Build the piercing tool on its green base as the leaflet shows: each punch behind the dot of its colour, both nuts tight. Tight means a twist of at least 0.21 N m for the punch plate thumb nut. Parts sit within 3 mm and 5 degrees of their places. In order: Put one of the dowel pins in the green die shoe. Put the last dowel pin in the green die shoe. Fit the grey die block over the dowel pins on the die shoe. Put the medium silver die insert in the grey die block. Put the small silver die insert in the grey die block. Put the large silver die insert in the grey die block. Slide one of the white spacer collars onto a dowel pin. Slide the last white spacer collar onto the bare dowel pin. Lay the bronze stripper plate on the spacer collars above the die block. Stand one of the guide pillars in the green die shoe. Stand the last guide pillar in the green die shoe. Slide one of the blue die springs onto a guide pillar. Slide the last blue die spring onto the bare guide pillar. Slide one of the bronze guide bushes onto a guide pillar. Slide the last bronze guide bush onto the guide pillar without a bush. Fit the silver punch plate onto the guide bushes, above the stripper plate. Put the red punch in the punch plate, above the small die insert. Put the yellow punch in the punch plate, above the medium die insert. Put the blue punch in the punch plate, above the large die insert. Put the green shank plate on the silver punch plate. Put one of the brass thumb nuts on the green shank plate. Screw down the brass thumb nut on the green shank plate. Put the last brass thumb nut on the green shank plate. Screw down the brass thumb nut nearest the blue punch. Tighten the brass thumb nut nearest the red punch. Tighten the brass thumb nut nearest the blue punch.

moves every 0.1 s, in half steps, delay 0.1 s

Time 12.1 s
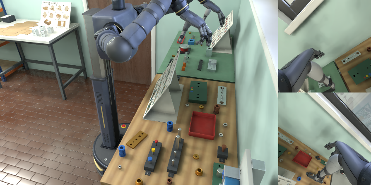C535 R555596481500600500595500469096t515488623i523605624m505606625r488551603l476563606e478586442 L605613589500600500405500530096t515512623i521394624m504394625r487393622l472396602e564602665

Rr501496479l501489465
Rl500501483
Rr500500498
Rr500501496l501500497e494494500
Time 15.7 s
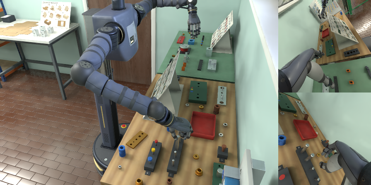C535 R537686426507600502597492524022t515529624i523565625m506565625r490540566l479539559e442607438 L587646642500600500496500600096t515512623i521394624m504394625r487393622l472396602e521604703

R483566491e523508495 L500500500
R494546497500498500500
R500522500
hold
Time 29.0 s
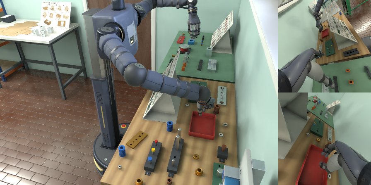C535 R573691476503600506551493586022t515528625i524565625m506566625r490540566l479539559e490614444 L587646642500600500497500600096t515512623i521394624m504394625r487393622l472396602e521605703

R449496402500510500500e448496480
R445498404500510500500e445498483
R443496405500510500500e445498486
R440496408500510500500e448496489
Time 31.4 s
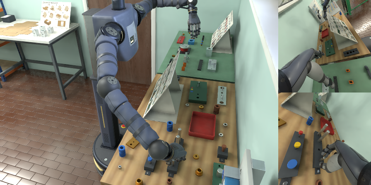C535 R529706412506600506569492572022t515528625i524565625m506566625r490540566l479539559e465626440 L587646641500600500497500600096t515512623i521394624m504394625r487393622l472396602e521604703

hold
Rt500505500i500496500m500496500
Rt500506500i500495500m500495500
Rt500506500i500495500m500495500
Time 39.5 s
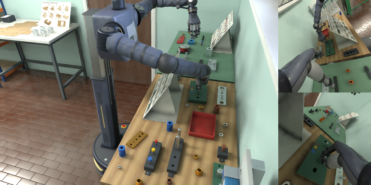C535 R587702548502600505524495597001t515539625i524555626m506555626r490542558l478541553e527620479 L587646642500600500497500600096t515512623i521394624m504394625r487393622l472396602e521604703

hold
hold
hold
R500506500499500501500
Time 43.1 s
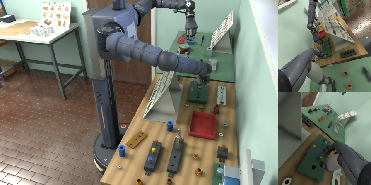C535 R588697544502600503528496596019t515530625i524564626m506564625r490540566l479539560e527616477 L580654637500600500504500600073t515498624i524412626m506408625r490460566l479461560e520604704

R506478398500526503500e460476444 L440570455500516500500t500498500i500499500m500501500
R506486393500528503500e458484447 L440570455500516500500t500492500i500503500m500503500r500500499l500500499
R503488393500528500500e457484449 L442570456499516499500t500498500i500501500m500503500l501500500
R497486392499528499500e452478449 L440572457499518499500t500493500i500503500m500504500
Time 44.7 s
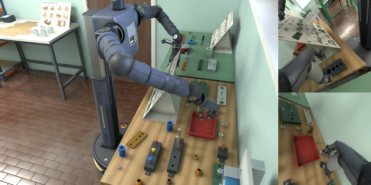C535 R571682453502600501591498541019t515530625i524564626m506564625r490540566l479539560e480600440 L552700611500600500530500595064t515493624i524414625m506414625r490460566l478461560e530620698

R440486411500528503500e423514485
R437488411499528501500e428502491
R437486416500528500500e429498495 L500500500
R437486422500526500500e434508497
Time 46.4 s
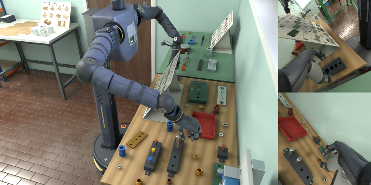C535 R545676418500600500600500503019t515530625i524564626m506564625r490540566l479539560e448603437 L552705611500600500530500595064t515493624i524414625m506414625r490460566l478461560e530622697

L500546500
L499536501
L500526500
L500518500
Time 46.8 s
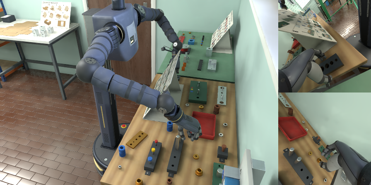C535 R545676418500600500600500503019t515530625i524564626m506564625r490540566l479539560e448603437 L553715611500600500530500595064t515493624i524414625m506414625r490460566l478461560e532626694

L500510500
hold
hold
Lm500499501
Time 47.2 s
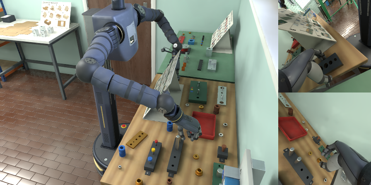C535 R544676418500600500600500503019t515530625i524564626m506564625r490540566l479539560e448603437 L552716611500600499530501595064t515493624i524414625m506415625r490460566l478461560e532628694

Lt500496500i500504500m500504500
Lt500495500i500505500m500505500
Lt500499500
Li500505500m500505500
Lm500505500
Lt500499500i500505500
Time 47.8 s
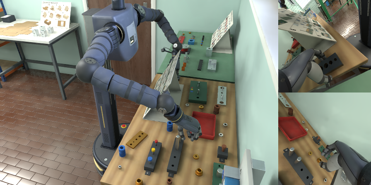C535 R544676418500600500600500503019t515530625i524564626m506564625r490540566l479539560e448603437 L552716611500600499530501595061t515493624i524416625m506418625r490460566l478461560e532628694

Li500505500m500505500
L500504503t500499500m500504500
Li500505500m500504500
Lt500493500i500503500m500502500l500500499
Lt501479498i499509499m500508498r500500498l501500498
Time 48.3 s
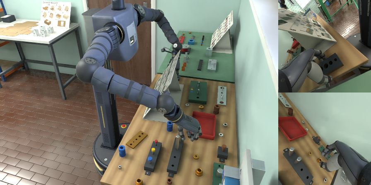C535 R544676418500600500600500503019t515530625i524564626m506564625r490540566l479539560e448603437 L552716611500600499530501595057t515493624i524419625m506424625r490460566l478461560e532628694

Lt502466495i499515498m500514496r500500497l501500497
Lt502464493i499515498m500516495r500500497
Lt503465491i499515497m500519494r500500497l501500497
L499504499i498516497r500500497
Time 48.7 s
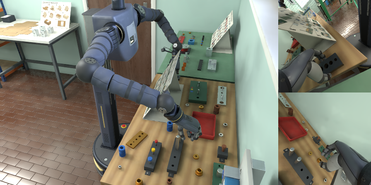C535 R544676419500600500600500503019t515530625i524564626m506564625r490540566l479539560e448603437 L553716611501600500530500596045t515485624i524425625m506426625r490460563l479461557e532628694

Lr500500497l501500498
Lt502465491r500500497l500500498
L499502499i499515497l500500498
L499486499
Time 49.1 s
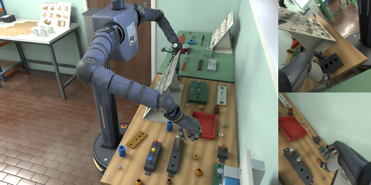C535 R544676418500600500600500503019t515530625i524564626m506564625r490540566l479539560e448603437 L553716611501600500530500595044t515485624i523426625m507427625r491460559l479461554e532628694

L499468499r500499498l500499498
L500456500
L500456500
L499470499m498519494r499499499l500499499
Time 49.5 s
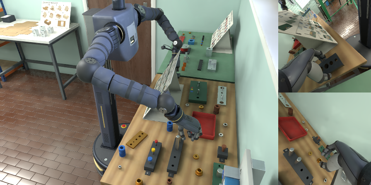C535 R545676418500600500600500503019t515530625i524564626m506564625r490540566l479539560e448603437 L552710611500600500530500595044t515485624i524426625m507427625r491459557l479460552e532625695

hold
L500496500
Lt503465490r500498499l500499499
hold
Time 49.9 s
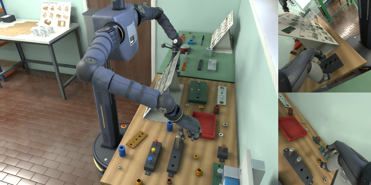C535 R545676418500600500600500503019t515530625i524564626m506564625r490540566l479539560e448603437 L553708611500600500530500595044t515485624i524426625m506427625r490459556l478459551e531624696

Le509490497
Le514484495
Le514482495
Le513482496
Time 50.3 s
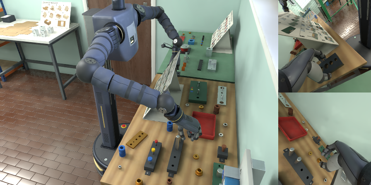C535 R545676418500600500600500503019t515530625i524564626m506564625r490540566l479539560e448604437 L552708611500600500530500595044t516485624i524426625m506427626r490457556l478458550e533622696

Le511484495
Le513484493
Le514480495
Le514480495
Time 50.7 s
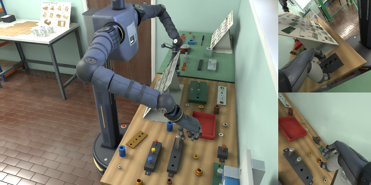C535 R545676419500600500600500503019t515530625i524564626m506564625r490540566l479539560e448603437 L552708611500600500530500595044t516485624i524426625m506427626r490457556l478458550e536618695

Le517482492
Le514482492
hold
hold
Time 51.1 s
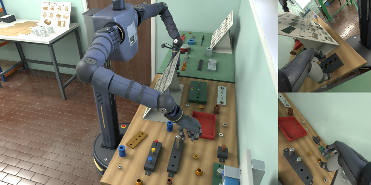C535 R545676418500600500600500503019t515530625i524564626m506564625r490540566l479539560e448604437 L553708611500600500530500595044t516485624i524426625m506427626r490457556l478458550e539614693

Lt501466490m500519493
hold
hold
L502484517
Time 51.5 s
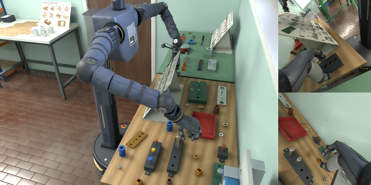C535 R545676419500600500600500503019t515530625i524564626m506564625r490540566l479539560e448604437 L552708611500600500530500595044t516485624i524426625m506426625r490457556l478458550e539614693

L508470534500502500500
L522454529500506500500
L539446518500512500500
L570458510503520500500e529490481
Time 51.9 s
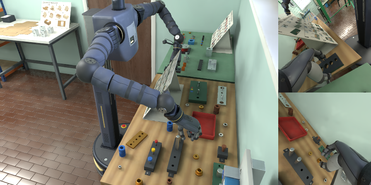C535 R544676419500600499600500503019t515530625i524564626m506564625r490540566l479539560e448604437 L556701616500600499533501594044t516485624i524426625m506426625r490457556l478458550e534611696

L597478507501528501500e559500458
L608488500501534501500e574502444
L602490497501536501500
L594488491500538500500
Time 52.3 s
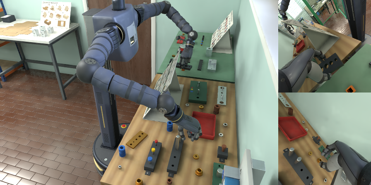C535 R545676418500600500600500503019t515530625i524564626m506564625r490540566l479539560e448604437 L573697618499600500550500587044t515485624i524426625m506426625r490457556l478458550e544611689

L582488485500538500500
L571488479501536499500
L563488473503536500500
L553488466503536500500e549504415
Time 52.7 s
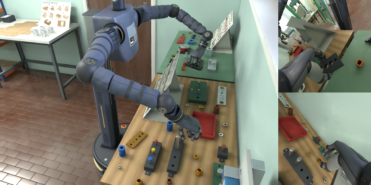C535 R545676419500600499600500503019t515530625i524564626m506564625r490540566l479539560e448604437 L594695614499600500575501566044t515485624i524426625m506426625r490457556l478458550e558614673

L542488460501536499500e543502415
L531488454501536499500e535502417
L520488448501536499500e530506419
L511486442501536499500e525504421
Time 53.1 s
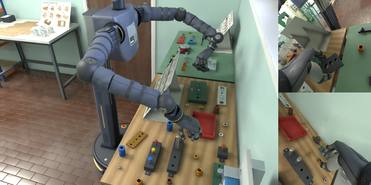C535 R545676418500600499600500503019t515530625i524564626m506564625r490540566l479539560e448603437 L602694607498600500589501546044t515485624i524426625m506426625r490457556l478458550e568615655

L506488439501536499500e520500420
L496488432501536499500e515498423
L488488426501536499500e509498425
L477488420501536499500e508498424
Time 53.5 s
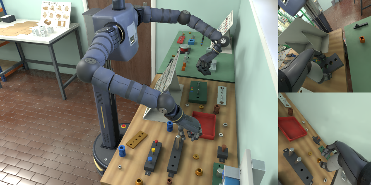C535 R545676418500600499600500503019t515530625i524564626m506564625r490540566l479539560e448603437 L603692591499600501599501517044t515485624i524426625m506426625r490457556l478458550e572616637

L465486414503536500500e503496422
L456488410501536499500e501496425
L450492410500534500500e495500428
L454510420500528500500e489510430
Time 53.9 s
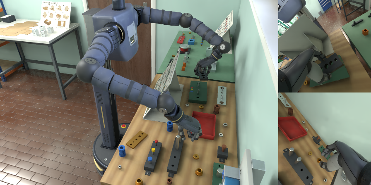C535 R545676418500600500600500503019t515530625i524564626m506564625r490540566l479539560e448603437 L596690572500600503599501489044t515485624i524426625m506426625r490457556l478458550e572616620

L462530437500522500500e486520433
L477538464500514500500
L492534488
L500520500
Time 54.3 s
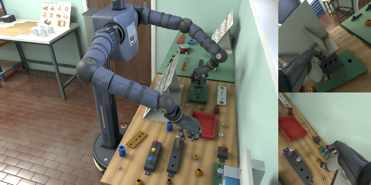C535 R545677418500600500600500503019t515530625i524564626m506564625r490540566l479539560e448603437 L589697560500600503597501475044t515485624i524426625m506426626r490457556l478458550e570620606

hold
hold
Lt503466491
hold
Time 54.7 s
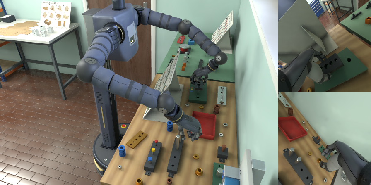C535 R545676419500600500600500503019t515530625i524564626m506564625r490540566l479539560e448603437 L589699560500600503597501475044t515485624i524426625m506426626r490457556l478458550e569622605

L499496501
hold
hold
hold
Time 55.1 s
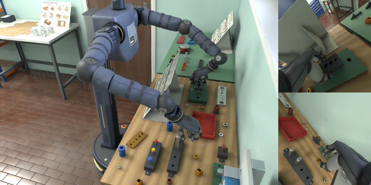C535 R545676418500600500600500503019t515530625i524564626m506564625r490540566l479539560e448603437 L589699560500600503597501475044t515485624i524426625m506427625r490457556l478458550e569622605

hold
hold
L499494501
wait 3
L500498500499500501500
L501500501496502504500
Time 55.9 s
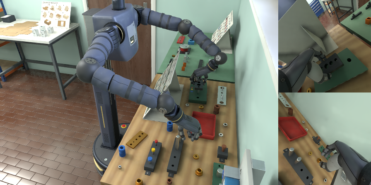C535 R545676418500600500600500503019t515530625i524564626m506564625r490540566l479539560e448603437 L589699560500600503597501475044t515485624i524426625m506427625r490457556l478458550e569622606

L500502503
L499502501
L500504500
L500504500
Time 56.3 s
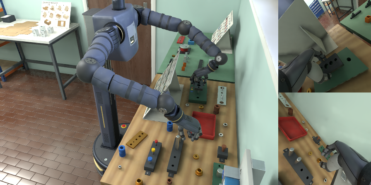C535 R545676418500600500600500503019t515530625i524564626m506564625r490540566l479539560e448603437 L589700560498600501597502474044t516485624i524426625m506427625r490457556l478458550e569623605

L497502500
L499502501
hold
hold
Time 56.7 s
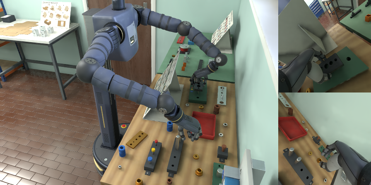C535 R545676418500600500600500503019t515530625i524564626m506564625r490540566l479539560e448603437 L589702560498600501597502474044t515485624i524426625m506427625r490457556l478458550e568624605

hold
L500512500
L500528500
L499530501
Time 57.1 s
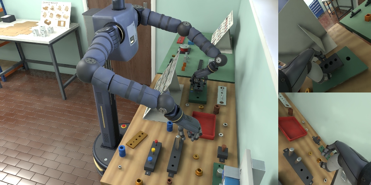C535 R545676418500600500600500503019t515530625i524564626m506564625r490540566l479539560e448603437 L589703561498600501597502474044t516485624i524426625m506427625r490457556l478458550e568625604

L499526501t502473495i499512498m499515495
L499514501t501491499i499504499m500505498
L499502501t500501500i500499500m500499500
Lt500501500i500497500m500497500
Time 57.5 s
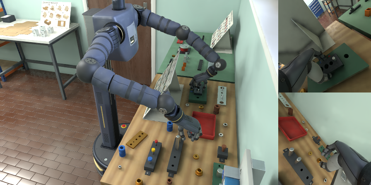C535 R545676418500600500600500503019t515530625i524564626m506564625r490540566l479539560e448603437 L589710561498600501597503474045t515486624i524426625m506427625r490457556l478458550e565630601

Lt500502500i500496500m500497500
Lt500503500i500496500m500496500
Lt500504500i500494500m500493500r500502504l500501503
Lt500501500r500501504
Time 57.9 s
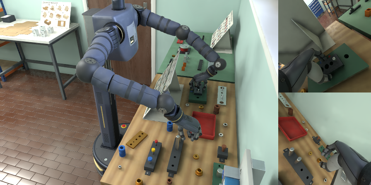C535 R545676418500600500600500503019t515530625i524564626m506564625r490540566l479539560e448603437 L589709561498600501597502474052t515489624i524422625m506423626r490457556l478458550e566629601

Lt500499500r500502507l501502506
Lt500498500m500499500r500500504l500501503
Lt500498500r500500504
Lr500500502l500500502
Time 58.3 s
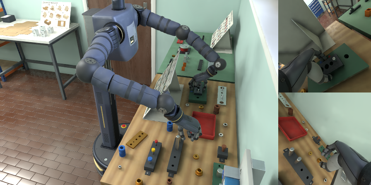C535 R545676418500600500600500503019t515530625i524564626m506564625r490540566l479539560e448603437 L589709561498600501597502474058t515490624i524418625m506417626r490459562l478460556e566629601

Lr500500502
hold
Lr500501501l501500502
Lr500501501
Lr500501501
L500500500
L500502500
hold
